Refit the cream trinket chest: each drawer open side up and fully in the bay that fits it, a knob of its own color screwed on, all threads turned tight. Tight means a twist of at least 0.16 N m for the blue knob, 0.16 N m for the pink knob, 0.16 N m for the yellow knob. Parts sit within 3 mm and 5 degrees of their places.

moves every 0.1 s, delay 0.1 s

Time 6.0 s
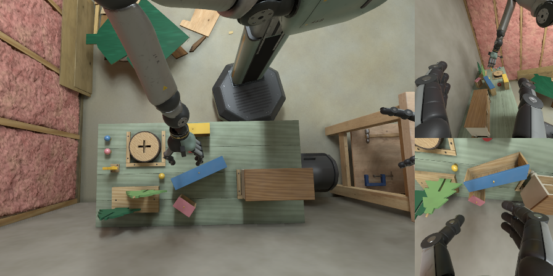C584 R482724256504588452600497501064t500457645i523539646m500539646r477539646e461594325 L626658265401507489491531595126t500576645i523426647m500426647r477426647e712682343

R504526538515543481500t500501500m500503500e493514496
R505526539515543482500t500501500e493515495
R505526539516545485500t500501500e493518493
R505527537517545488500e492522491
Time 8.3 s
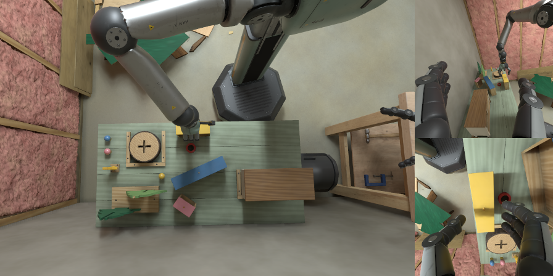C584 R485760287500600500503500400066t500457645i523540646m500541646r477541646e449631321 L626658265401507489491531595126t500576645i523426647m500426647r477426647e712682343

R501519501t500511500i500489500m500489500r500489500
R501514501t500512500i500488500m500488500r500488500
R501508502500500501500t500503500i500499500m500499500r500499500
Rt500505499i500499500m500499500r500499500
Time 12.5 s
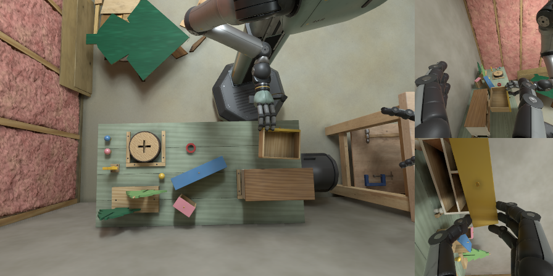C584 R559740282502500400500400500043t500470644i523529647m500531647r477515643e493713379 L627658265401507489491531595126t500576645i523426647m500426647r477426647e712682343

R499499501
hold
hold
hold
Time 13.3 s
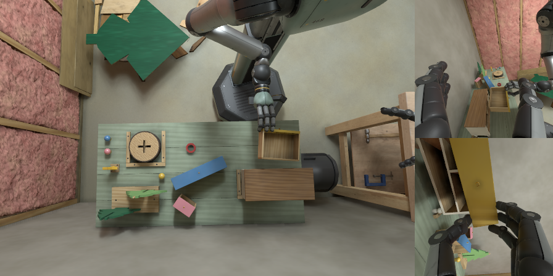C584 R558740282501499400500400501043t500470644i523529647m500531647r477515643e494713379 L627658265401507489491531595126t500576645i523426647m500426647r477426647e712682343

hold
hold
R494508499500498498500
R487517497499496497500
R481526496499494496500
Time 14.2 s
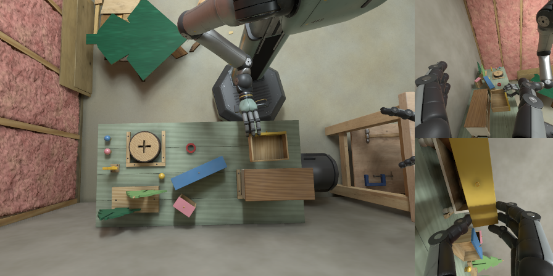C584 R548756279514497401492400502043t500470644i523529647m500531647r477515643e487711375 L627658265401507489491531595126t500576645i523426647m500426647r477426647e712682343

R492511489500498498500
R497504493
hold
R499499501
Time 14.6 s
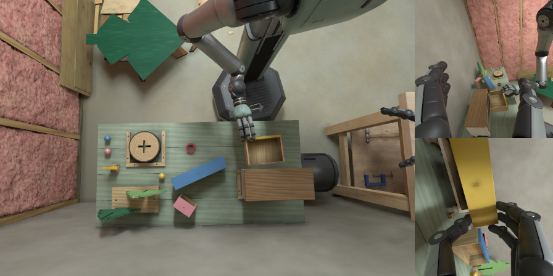C584 R545761275517497402489401501043t500470644i523529647m500531647r477515643e486711372 L627658265401507489491531595126t500576645i523426647m500426647r477426647e712682343

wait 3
R500499501
hold
hold
R500499497
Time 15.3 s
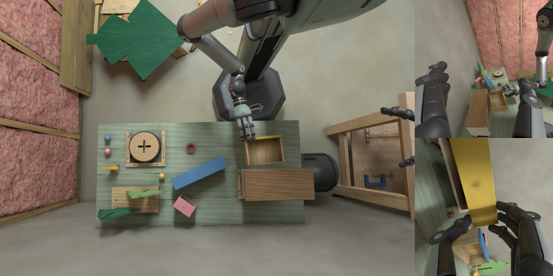C584 R545761275517497402489401501043t500470644i523529647m500531647r477515643e486711372 L627658265401507489491531595126t500576645i523426647m500426647r477426647e712682343

R500499492500499500500
R500499490
R500499490
R498499493
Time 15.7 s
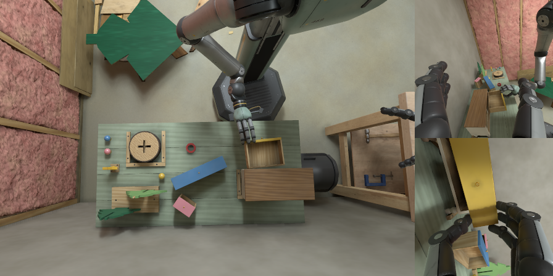C584 R545761271518497402490401501043t500470644i523529647m500531647r477515643e486712369 L627658265401507489491531595126t500576645i523426647m500426647r477426647e712682343

R495499495499501499500
R497499496499502499500
R501499497500502500500
R504499498500503500500
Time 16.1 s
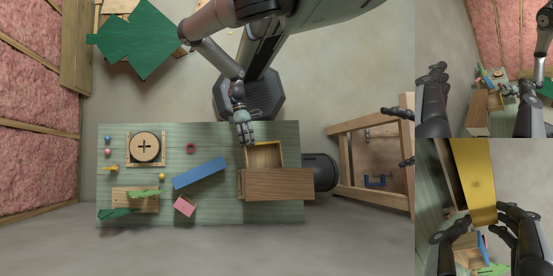C584 R544761269516497401489401501043t500470644i523529647m500531647r477515643e487712369 L627658265401507489491531595126t500576645i523426647m500426647r477426647e712682343

R506499499500504500500
hold
hold
hold
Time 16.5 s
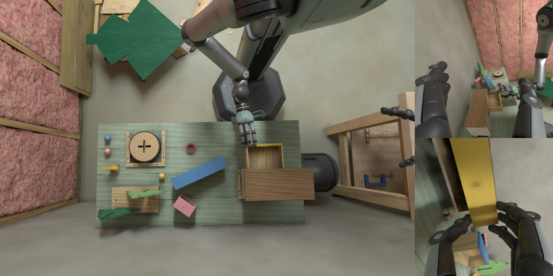C584 R546761268512497401490401502043t500470644i523529647m500531647r477515643e489714369 L627658265401507489491531595126t500576645i523426647m500426647r477426647e712682343

hold
hold
R500499499t500525491i500485496m500483496
R501499491500501499500
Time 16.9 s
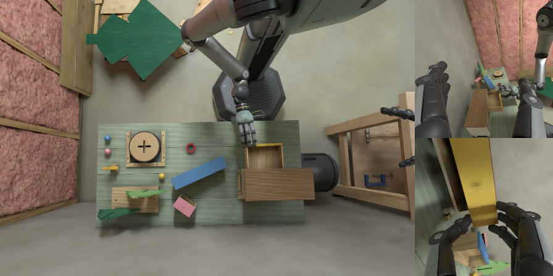C584 R546761268512497401490401502043t500471644i523529647m500531647r477515643e489714369 L627658265401507489491531595126t500576645i523426647m500426647r477426647e712682343

R502499483500502499500
R502499476
R501499472500501500500t500518494i500488497m500486497
R500499471t500506499i500496499m500495499
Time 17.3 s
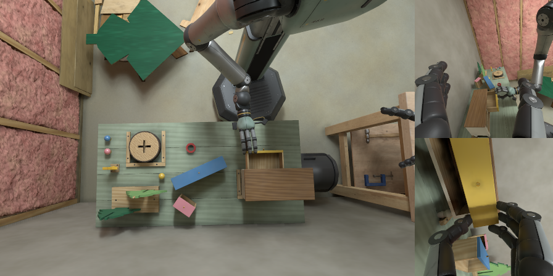C584 R547761258510497401489401502043t500471644i523530647m500532647r477515643e492717364 L627658265401507489491531595126t500576645i523426647m500426647r477426647e712682343

R500499473t500499500i500500501m500500501
R499499476i500501500m500501500r500501500
R499499480t500499500r500502500
R500499489m500501499
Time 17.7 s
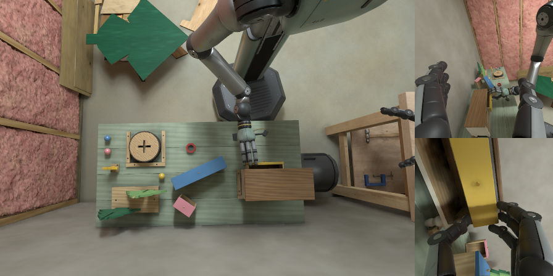C584 R547761248510497401489401502047t500469644i523531647m500534648r477515643e494718359 L627658265401507489491531595126t500576645i523426647m500426647r477426647e712682343

Rt500498500i500503500m500503500r500504501
Rt500493500i500506500m500506500r500511502
Rt500491500i500506500m500507500r500517503
Rt500492500i500503499m500508499r500516502
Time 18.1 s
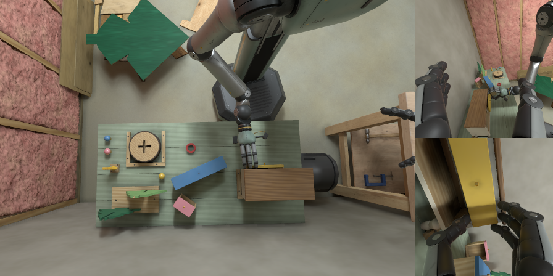C584 R547761246510497401489401502053t500464644i523536647m500535647r477525645e495718358 L627658265401507489491531595126t500576645i523426647m500426647r477426647e712682343

Rt500497500m500508499r500511501
R499499502m500508500r500506501
R499499505m500505500
R500500509m500499500
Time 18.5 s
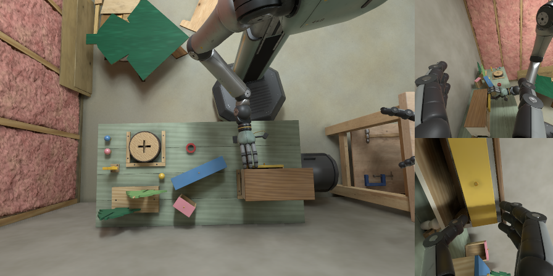C584 R547761247510497401489401502064t500461644i523536646m500543646r477536647e494718358 L627658265401507489491531595126t500576645i523426647m500426647r477426647e712682343

R501500513m500496500r500501500
R504502515501501502500m500494500
R511506512503504505500i500500501
R517509507505506506500
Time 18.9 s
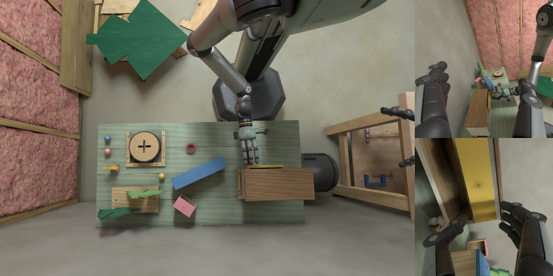C584 R549763252508500400493400500060t500461644i523537646m500538646r477537647e496719361 L626658265401507489491531595126t500576645i523426647m500426647r477426647e712682343

R518509500505506506500
R514506495504504505500
R508503493502502502500
R502502492501501501500
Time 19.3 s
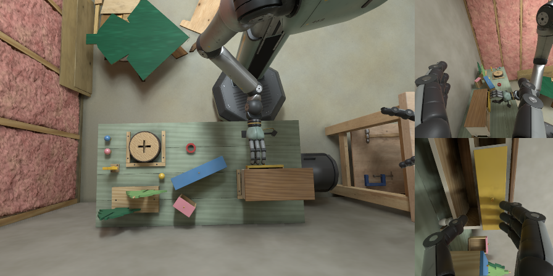C584 R555766251502506400499400494059t500461644i523537647m500537646r477537647e503722361 L627658265401507489491531595126t500576645i523426647m500426647r477426647e712682343

R499500491
R499499490
R499499491
R499499493i500501499
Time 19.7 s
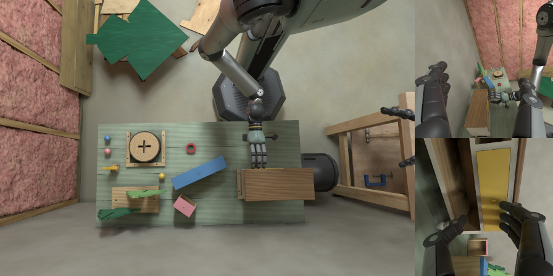C584 R555766246501506400500400494059t500461644i523536647m500537646r477537647e505723358 L627658265401507489491531595126t500576645i523426647m500426647r477426647e712682343

hold
hold
R500500499i500501500
hold
R500499501
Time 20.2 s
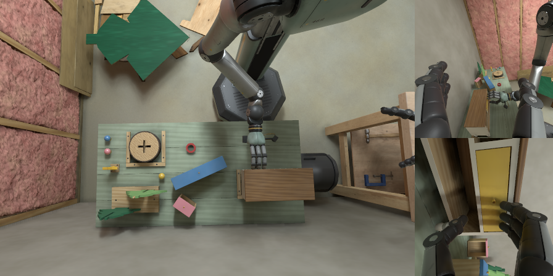C584 R555766246501506400500400494059t500461644i523537646m500537646r477537646e505723357 L627658265401507489491531595126t500576645i523426647m500426647r477426647e712682343

R500496507501500500500i500500501
R500494516502498503500
R500492528505493507500e471488508
R501493533507488512500t500498500i500502500m500503500r500503500
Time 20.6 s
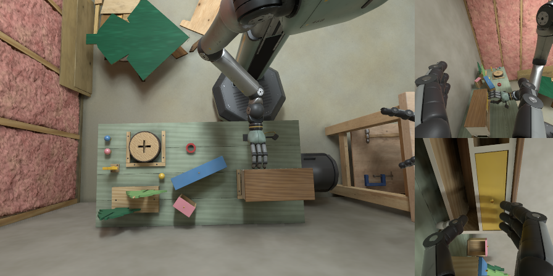C584 R556765250503509400503400492058t500461644i523538647m500537646r477537646e499720360 L627658265401507489491531595126t500576645i523426647m500426647r477426647e712682343

R502498531509481517500t500494500i500506499m500506500r500507500
R504504524511475519500t500493500i500507499m500507500r500507500
R505508517510471519500i500505500
R504510511509470519500
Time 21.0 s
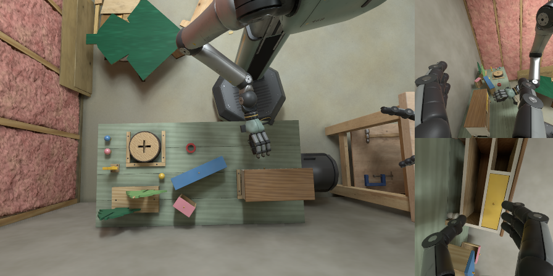C584 R558765262529527408532407483069t500456644i523543646m500543646r477543647e476707355 L627658266401507489491531595126t500576645i523426647m500426647r477426647e712682343

R502509507507470519500
R499507503505468521500r500501500
R492504498502466526500
R484498491499465530500
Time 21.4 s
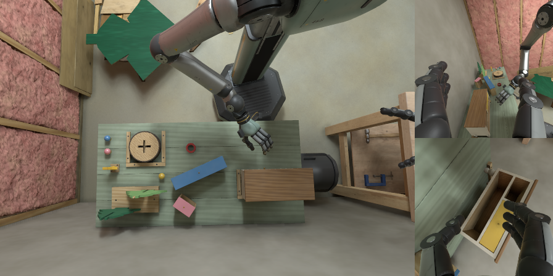C584 R559769265555548431564423498072t500454644i523544647m500544646r477544646e461689338 L626658265401507489491531595126t500576645i523426647m500426647r477426647e712682343

R477491484495465533500
R470486479492467534500
R466480475491468534500
R463477471491468533500
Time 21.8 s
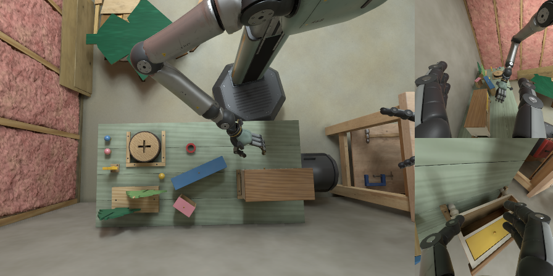C584 R548766259554571455583463542072t500454644i523544647m500544646r477544646e454670324 L626658265401507489491531595126t500576645i523426647m500426647r477426647e712682343

R461475470492469532500
R458474469492468531500
R454474470493465529500
R451476473496462528500
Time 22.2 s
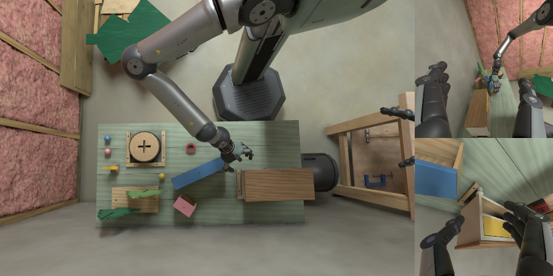C584 R530757246536587467559506580072t500454644i523544647m500544646r477544646e454661317 L626658265401507489491531595126t500576645i523426647m500426647r477426647e712682343

R448479479499461527500
R447484486502461525500
R448493494507463522500
R453503500510467519500
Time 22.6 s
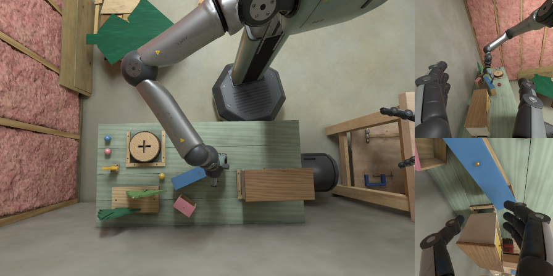C584 R510750239518596480507519598072t500454644i523544647m500544646r477544646e456659312 L626658265401507489491531595126t500576645i523426647m500426647r477426647e712682343

R465513500510474514500e517508476
R478518497509481509500e519508475
R490515495506489505500e516507480
R497510497503494502500e511505487
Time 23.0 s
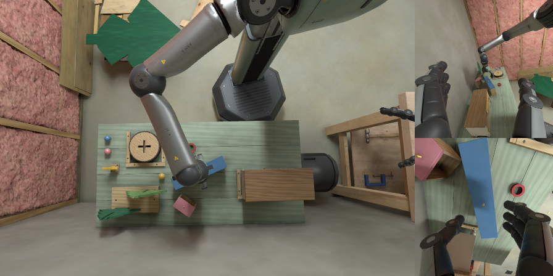C584 R493755239502600498465503594072t500454644i523544647m500544646r477544646e461662303 L626658265401507489491531595126t500576645i523426647m500426647r477426647e712682343

R500504499e506502493
hold
hold
hold
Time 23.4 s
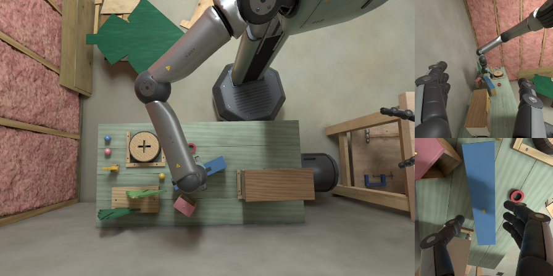C584 R492758238501600500460500592072t500454644i523544647m500544646r477544646e464663301 L626658265401507489491531595126t500576645i523426647m500426647r477426647e712682344

R502505501
R503512502t500502500i500498500m500498500r500498500
R502517502500501501500t500506500i500495500m500494500r500495500
R502517502t500509500i500492500m500491500r500491500
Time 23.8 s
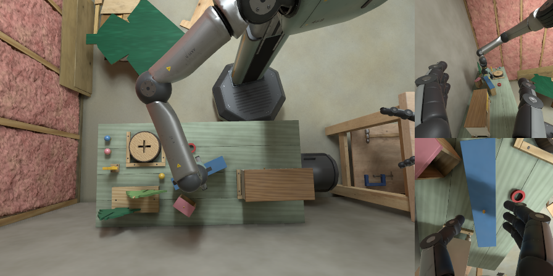C584 R493762238500600501460500592071t500454644i523544647m500543646r477544646e465665300 L626658265401507489491531595126t500576645i523426647m500426647r477426647e712682343

R501515502t500512500i500489500m500489500r500489500
R500512502t500512500i500488500m500489500r500488500
Rt500502500i500499500m500499500r500499500
R501501501t500509498i500497499m500496499r500496499
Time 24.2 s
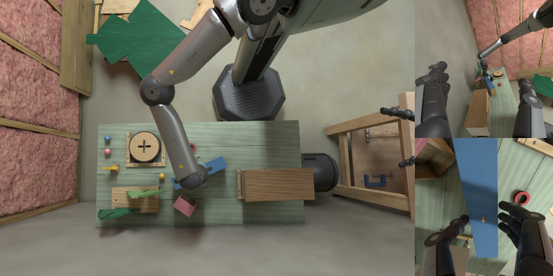C584 R493768238500600501461499592052t500464645i523534647m500534646r477534647e466667300 L626658265401507489491531595126t500576645i523426647m500426647r477426647e712682343

Rt500519495i500493498m500491498r500492498
Rt500525493i500488498m500487498r500487498
R500498501
R501492503500502500500t500525493i500486497m500485497r500485497
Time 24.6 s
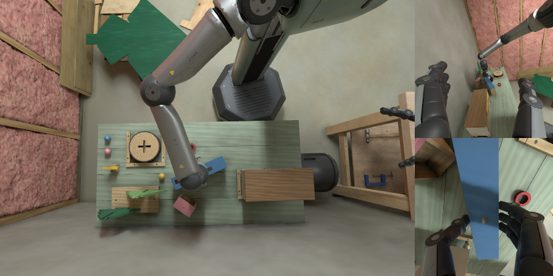C584 R493768238500600501461499592049t500466644i523533646m500533646r477533646e466667299 L626658265401507489491531595126t500576645i523426647m500426647r477426647e712682343

R502485505500506500500
R506476512500512499500i500486497
R511471522499517497500
R517474534498521496500
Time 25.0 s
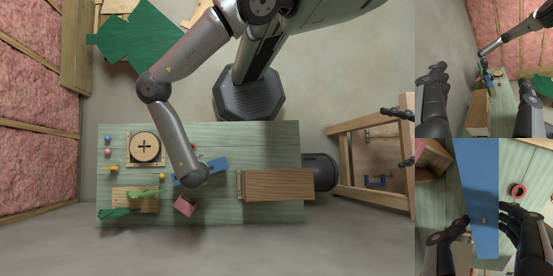C584 R495761241501600501473500596049t500466644i523533646m500533646r477533646e464665301 L626658265401507489491531595126t500576645i523426647m500426647r477426647e712682343

R521481541497523495500
R523488546495524494500
R526492549494525494500
R529496551495525494500
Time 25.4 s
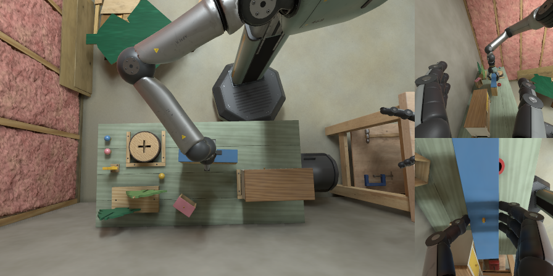C584 R506754261508599491513508599049t500466644i523533646m500533646r477533646e452653316 L626658265401507489491531595126t500576645i523426647m500426647r477426647e712682343

R532498551496526494500
R536501549500527493500
R541503545504528492500
R545505539508529489500
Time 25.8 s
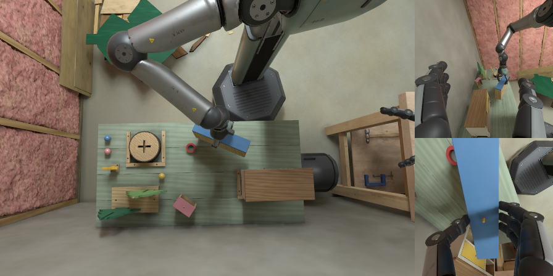C584 R521754282512598486552505585049t500466644i523533646m500533646r477533646e451651319 L626658265401507489491531595126t500576645i523426647m500426647r477426647e712682343

R548507532512530485500
R550509525515530480500
R550511520516528477500
R547511515515525475500
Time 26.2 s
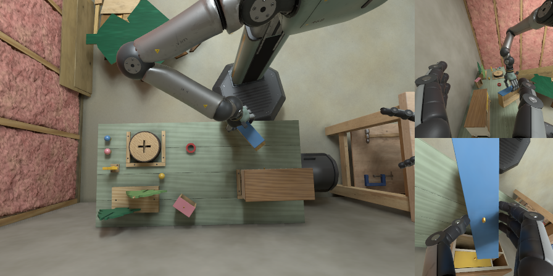C584 R541758292531595495579477557049t500466644i523533646m500533646r477533646e453658318 L626658265401507489491531595126t500576645i523426647m500426647r477426647e712682343

R544511511513523473500
R541511507511521472500
R538511504508520473500
R535509503505520473500e506526510
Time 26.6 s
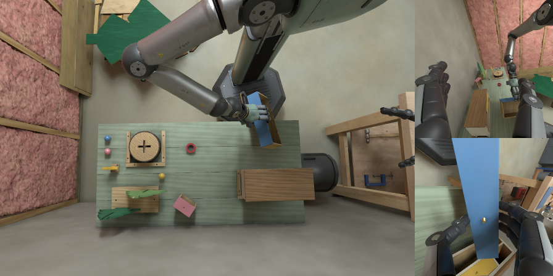C584 R563763297568573495573434517049t500466644i523533646m500533646r477533646e454668322 L626658265401507489491531595126t500576645i523426647m500426647r477426647e712682343

R533507503503520474500
R532505503501521475500
R529503502499522476500
R527500502497523477500
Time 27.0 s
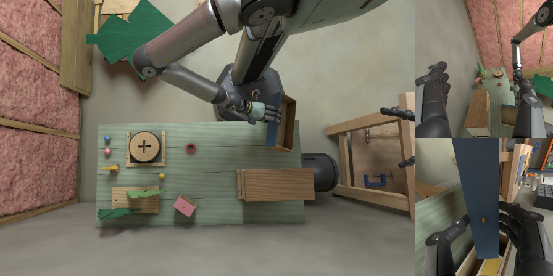C584 R577765297585545472546411495049t500466644i523533646m500533646r477533646e459683330 L626658265401507489491531595126t500576645i523426647m500426647r477426647e712682343

R524496501496523480500
R521492500495524483500
R517489498494525485500
R512484496493526488500
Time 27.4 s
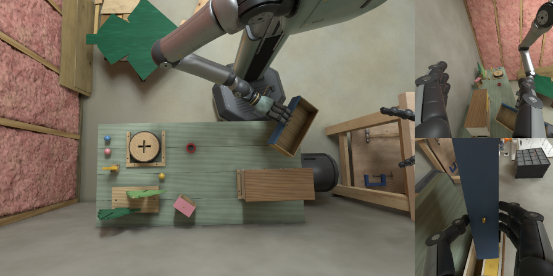C584 R586762295578521441518402489049t500466644i523533646m500533646r477533646e470701346 L626658265401507489491531595126t500576645i523426647m500426647r477426647e712682343

R507479494493527491500
R502475493494528494500
R498473491495528496500
R497472489496527497500
